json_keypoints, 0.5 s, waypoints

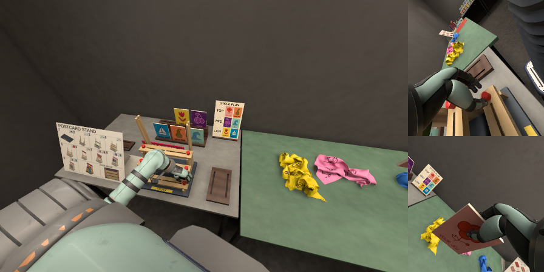R 451 -329 579, 16 5 -99, 95 25 17, 3, tips 13 31 105, 21 46 106, 6 47 106. L 310 285 106, 3 0 -100, -46 89 -1, 24, tips 13 -21 105, 20 -58 106, 5 -58 106. Base. Head 28 44. Camera 68 38 747, 63 34 -70, 47 -88 0
{"right": {"points": [431.8, -334.8, 697.8, 440.1, -332.2, 577.6, 462.1, -326.4, 581.4], "thumb": [13.1, 30.6, 104.8], "index": [20.6, 45.8, 106.0], "middle": [5.9, 46.7, 105.5]}, "left": {"points": [305.7, 284.6, 226.0, 299.8, 304.7, 105.8, 320.0, 265.3, 106.3], "thumb": [12.7, -20.9, 104.5], "index": [20.0, -57.8, 105.8], "middle": [5.0, -57.7, 105.5]}, "base": [0.0, 0.0, 0.000], "head": [0.489, 0.772]}

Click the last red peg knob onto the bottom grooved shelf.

{"right": {"points": [431.6, -335.0, 697.8, 441.3, -332.1, 577.8, 460.4, -327.1, 581.1], "thumb": [13.6, 34.9, 103.7], "index": [20.0, 43.5, 105.2], "middle": [5.7, 44.9, 104.8]}, "left": {"points": [308.8, 285.2, 226.7, 299.8, 305.2, 106.6, 320.1, 265.6, 106.7], "thumb": [12.9, -21.2, 104.6], "index": [19.9, -58.0, 105.9], "middle": [5.0, -58.3, 105.5]}, "base": [0.0, 0.0, 0.001], "head": [0.487, 0.772]}
